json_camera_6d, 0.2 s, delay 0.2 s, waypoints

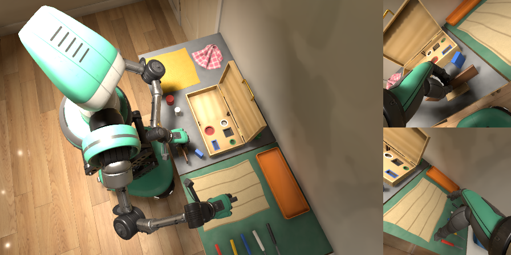R 99 293 945, -1 38 93, 94 -32 13, 96, tips 15 -12 123, 23 106 124, 6 106 125, -10 40 66, -21 39 60. L -50 89 1231, 0 38 93, -96 26 -11, 1, tips 16 -39 124, 23 -55 125, 7 -54 125, -10 -40 61, -21 -40 55. Base. Camera 1230, 0 -38 -93
{"right": {"position": [0.099, 0.293, 0.945], "rotation": [-0.344, -0.871, 0.352, 0.939, -0.317, 0.134], "gripper": 0.096, "thumb": [0.015, -0.012, 0.123], "index": [0.023, 0.106, 0.124], "middle": [0.006, 0.106, 0.125], "ring": [-0.010, 0.040, 0.066], "little": [-0.021, 0.039, 0.060]}, "left": {"position": [-0.050, 0.089, 1.231], "rotation": [0.283, 0.888, -0.363, -0.959, 0.261, -0.109], "gripper": 0.001, "thumb": [0.016, -0.039, 0.124], "index": [0.023, -0.055, 0.125], "middle": [0.007, -0.054, 0.125], "ring": [-0.010, -0.040, 0.061], "little": [-0.021, -0.040, 0.055]}, "base": [0.000, 0.000, 0.000]}

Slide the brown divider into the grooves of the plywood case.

{"right": {"position": [0.099, 0.293, 0.945], "rotation": [-0.343, -0.871, 0.352, 0.939, -0.316, 0.133], "gripper": 0.096, "thumb": [0.015, -0.012, 0.123], "index": [0.023, 0.106, 0.124], "middle": [0.006, 0.106, 0.125], "ring": [-0.010, 0.040, 0.066], "little": [-0.021, 0.039, 0.060]}, "left": {"position": [-0.050, 0.078, 1.203], "rotation": [0.283, 0.888, -0.363, -0.959, 0.261, -0.110], "gripper": 0.000, "thumb": [0.017, -0.059, 0.116], "index": [0.021, -0.047, 0.122], "middle": [0.006, -0.043, 0.120], "ring": [-0.010, -0.042, 0.056], "little": [-0.021, -0.042, 0.051]}, "base": [0.000, 0.000, 0.000]}
